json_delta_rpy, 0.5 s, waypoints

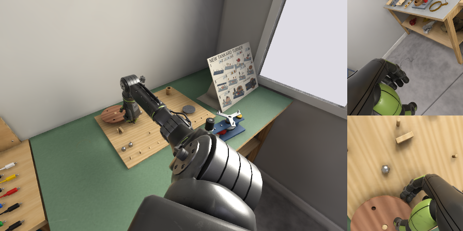R 506 -615 46, 76 -6 -64, -64 3 -77, 39, tips 15 20 124, 24 74 125, 7 73 125, -10 40 66, -21 39 59. L 223 532 284, 0 1 -100, -71 -71 -1, 41, tips 15 -19 124, 21 -75 125, 4 -75 125, -13 -75 121, -28 -76 109. Base. Head -70 40. Camera 50 -80 594, 26 -72 -64, -94 -34 0

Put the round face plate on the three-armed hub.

{"right": {"position": {"x": 15.3, "y": -0.9, "z": 0.6}, "grip": 0.41, "thumb": {"thumb_x": -0.6, "thumb_y": -0.2, "thumb_z": -0.3}, "ring": {"ring_x": 0.0, "ring_y": 0.0, "ring_z": 0.2}, "little": {"little_x": 0.7, "little_y": 0.0, "little_z": -0.8}}, "left": {"position": {"x": 0.3, "y": 0.0, "z": 0.0}, "rotation": {"roll": 0.0, "pitch": -0.1, "yaw": 0.0}, "thumb": {"thumb_x": 0.0, "thumb_y": -0.1, "thumb_z": 0.0}, "index": {"index_x": 0.3, "index_y": -0.3, "index_z": -0.3}, "ring": {"ring_x": 0.2, "ring_y": 0.2, "ring_z": -0.3}, "little": {"little_x": 0.1, "little_y": 0.0, "little_z": 0.0}}}
